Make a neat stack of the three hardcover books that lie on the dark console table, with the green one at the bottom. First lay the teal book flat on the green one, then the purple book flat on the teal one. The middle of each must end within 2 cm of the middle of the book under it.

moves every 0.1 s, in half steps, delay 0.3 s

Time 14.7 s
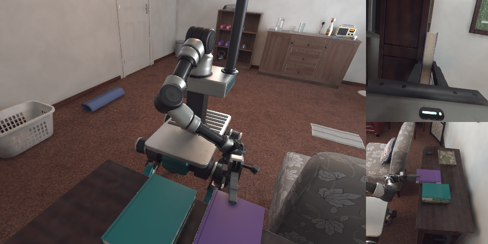C533 R545638350474502403499400498032e490590434

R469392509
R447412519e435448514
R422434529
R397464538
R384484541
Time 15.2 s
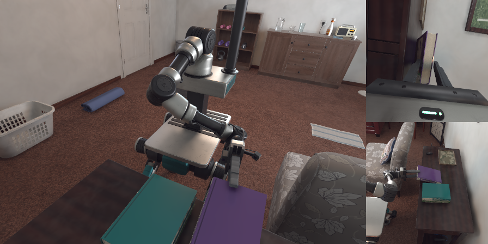C533 R541620352475502403499400499050e482579433

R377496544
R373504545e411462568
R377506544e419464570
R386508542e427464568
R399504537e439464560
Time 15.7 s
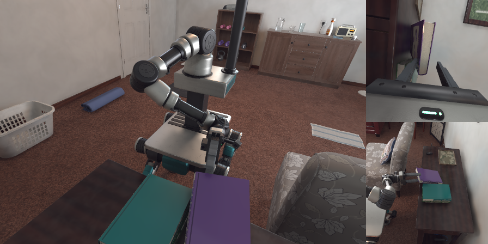C533 R520616359475501403500400499069e464570443

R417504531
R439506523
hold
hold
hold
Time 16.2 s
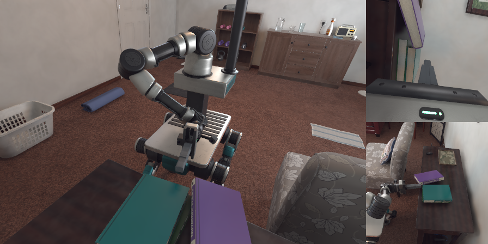C533 R501617366475500403500400500000e452564454

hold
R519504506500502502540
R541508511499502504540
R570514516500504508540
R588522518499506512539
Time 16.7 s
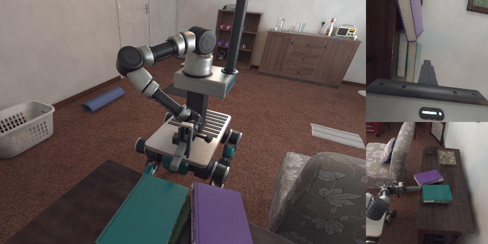C533 R500617367474500403500400500006e451563455

R602532513501508515500
R604542503500510516500
R602550492500510516500e605590446
R598558483498510518500e609588453
R594562476498510518500
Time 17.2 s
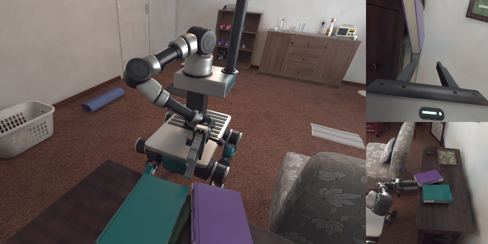C533 R516622369471498404507400500066e463575445

R591562471498510518500
R578552462501508515500
R566542453502506511500
R547526447
R533516444
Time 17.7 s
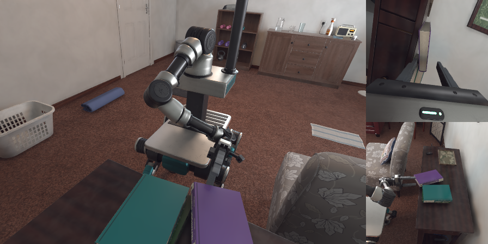C533 R532632365465493407518402500066e481588438

R519508451
R514504458e524492483
hold
R505500485
R501500494
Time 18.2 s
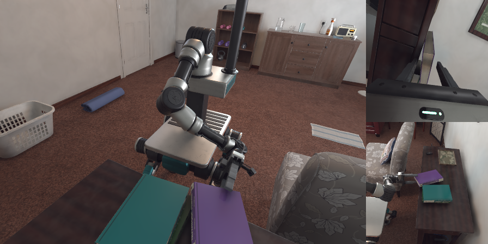C533 R540637355463493407522402499066e494594434

R500500498500500500500
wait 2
R500500500500500500460
R500500500500500500460
R500500500500500500460
R500500500500500500460
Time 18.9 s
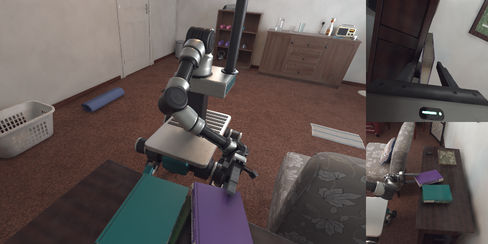C533 R541637353463493407522402499066e496593433

R500500500500500500490
R500500500500500500490
R500500500500500500490
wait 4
R502486500499500494500
R506472499499500487500
R508452500498500481500
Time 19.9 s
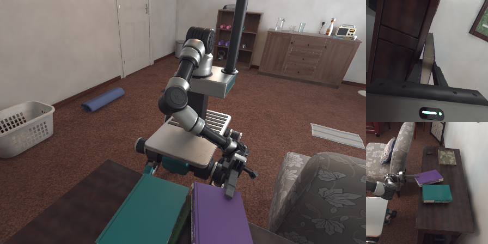C533 R541637353463493407522402499032e496593433

R508434500494498480500
R502414498490500481500
R496402499490502481500
R476404507489506483500
R450414513491512486500
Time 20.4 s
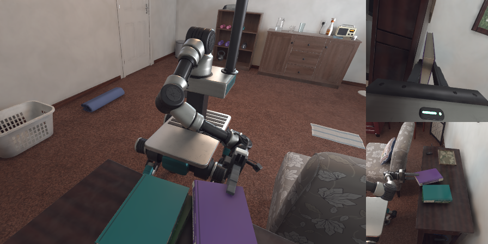C533 R542630353463500407510401496032e491589433

R421442521492518492500
R399468529493524496500
R386490532492526500500
R379500534493526503500e451508536
R381504535493526503500
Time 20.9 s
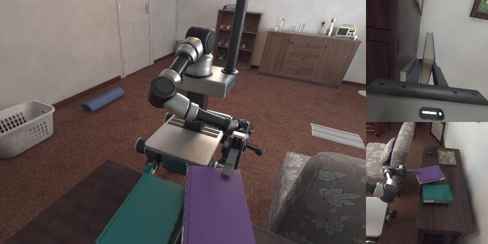C533 R533616356456503410499400497032e483584434

R390504533495524503500
R405502530495522503500e463510535
R421502525495518505500e470516534
R440500519495514505500e479518530
R456498513495510505500
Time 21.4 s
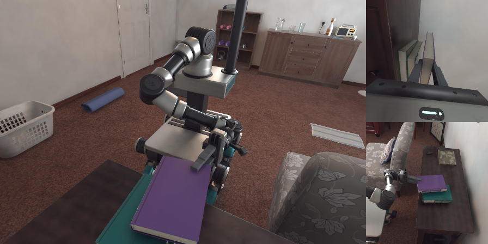C533 R511617362441503419498400497032e473585442

R474496508
hold
R496496501493502505500
R500496500492500506500
hold
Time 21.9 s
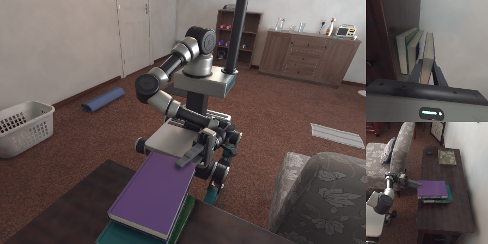C533 R502618365436503423498400498032e469587446

R500494500492500506500
hold
hold
R500504500
R500514502
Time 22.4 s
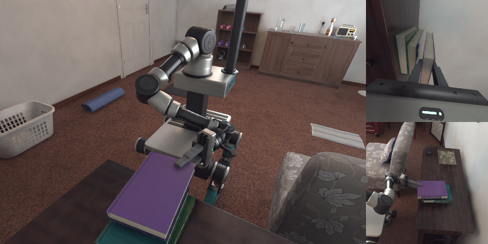C533 R502618365436501424499400499032e470587446

R500522500495500505500
R500524500
R500522500
R500518500495500505500
hold
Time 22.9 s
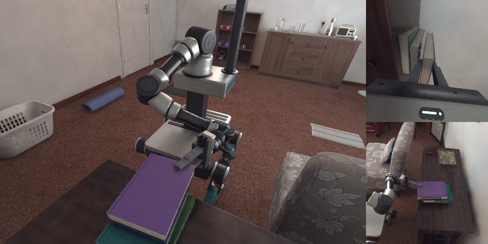C533 R502621365436501424500400500032e471588446

hold
hold
hold
R500500502500500500514
hold
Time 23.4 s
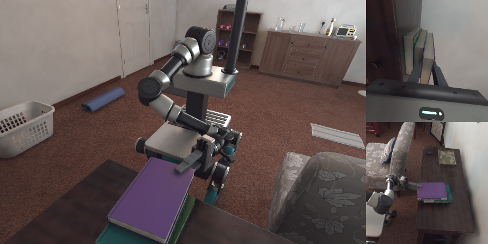C533 R502624365436500424500400500032e472590446

hold
R500504500
R502502511500496500500
R504502530500490500500
R504498556500480500500
R504496581500472500500
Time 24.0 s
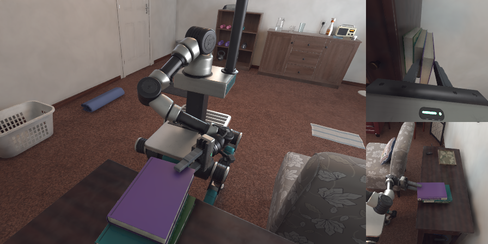C533 R502624365436500424500400500046e471590446

R495482585500472500500
R480464569500480500500e433450544
R468456534
R464462498500496500500
R468474468
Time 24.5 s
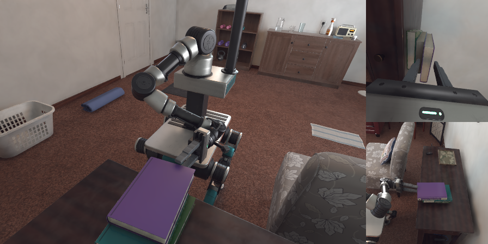C533 R502623376447500415500400500046e461583453

R472486453
R477494448
R477498446
R479500446
R482500453
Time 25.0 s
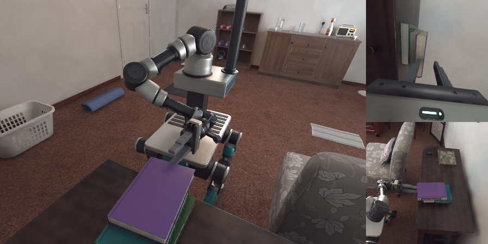C533 R496617375450500413500400500046e456577455

R486500464
hold
hold
hold
R498500498
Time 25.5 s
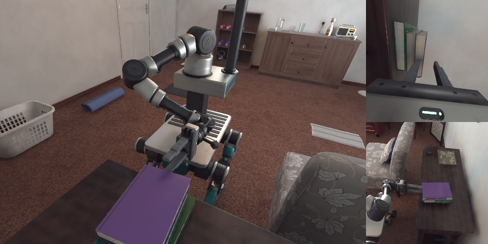C533 R493617367450500414500400500046e456575454

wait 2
R490506516500498500500
R480514534500496500500
R456526551500494500500e462490549
R433536559500492500474e451480565
R412544556500490500500e446472576
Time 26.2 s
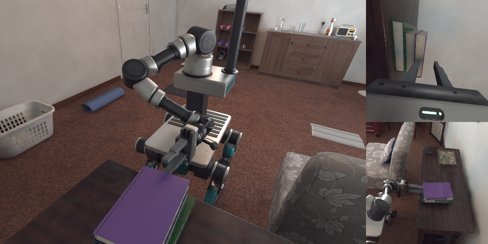C533 R492617366450500413500400500046e455574455

R400546545500488500500
R399542512500490500500
R406534473500492500500
R423520433
R438510410
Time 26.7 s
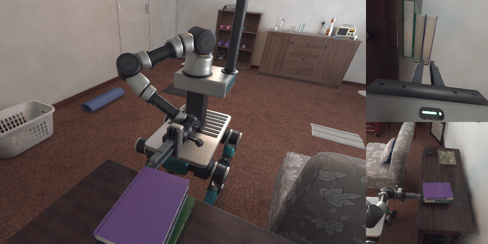C533 R478624376456500410500400500020e445569468

R460504407e513492470
R480500416e515500469
R501500441
R522500464
R532500485
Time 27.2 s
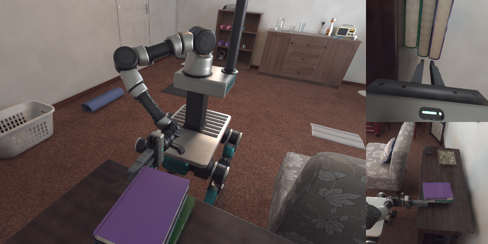C533 R465628363458499409500400501020e446566465

R536500494
R540500495
R537500498
hold
R516500502
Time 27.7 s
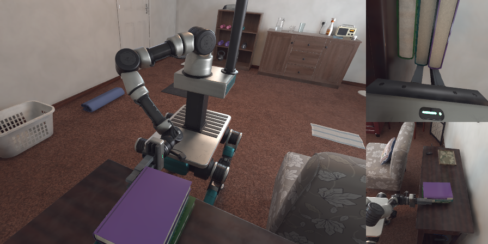C533 R468628357458500409500400500020e448567461

hold
hold
hold
hold
R493492515
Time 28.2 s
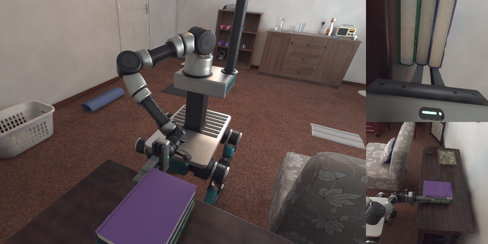C533 R472628357458500409500400500020e449568460

R487480532500500500540
R493462558500500500540
R507448579500500500540e467462546
R524440596500500500540e469466548
R530436601500500500540
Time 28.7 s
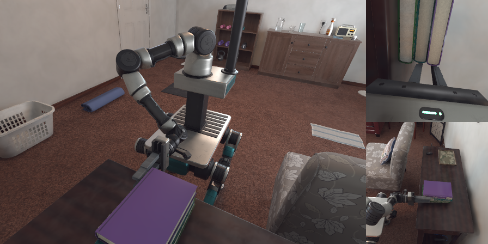C533 R471625361458500409500400500049e447566462

R532440593500500500540
R529446582
R522458565
R516470547
R508482526
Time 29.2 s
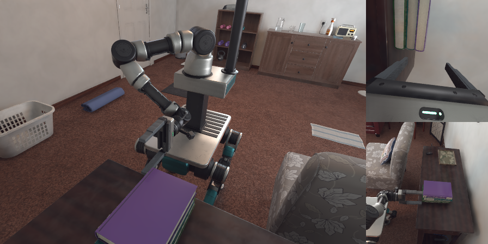C533 R475615377458501409500400499128e443560470

hold
hold
hold
hold
hold
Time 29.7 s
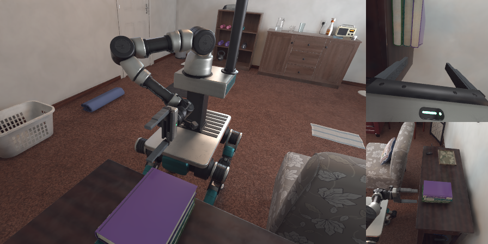C533 R478610385458500409500400500128e441557472

hold
hold
hold
hold
hold
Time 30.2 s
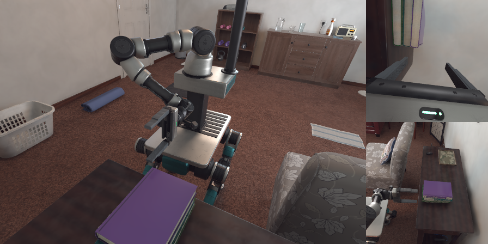C533 R478610385458500409500400500128e441557472

hold
hold
hold
hold
hold
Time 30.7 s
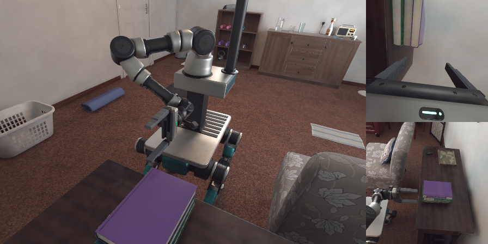C533 R478610385458500409500400500128e441557472

done
